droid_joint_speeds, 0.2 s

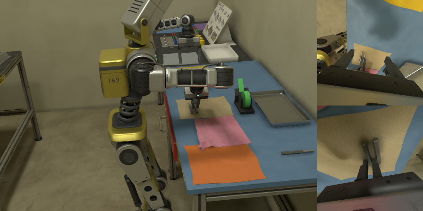R joints 87 2 -111 104 72 -46 20, 301 139 899, 1 42 -91, -100 2 0, 13. L joints 132 94 -119 122 107 -94 -57, 310 346 1063, 0 -25 -97, 100 3 -1, 90. Torso joints 459. Base. Camera 41 -1479 1713, 4 90 -44, 100 -8 -6

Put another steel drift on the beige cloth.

[0.00, 0.01, 0.00, -0.02, 0.04, 0.02, -0.10, 0.79, 0.00, 0.00, 0.00, 0.00, 0.00, 0.00, 0.00, 0.19, 0.000, 0.000, 0.000, 0.00]
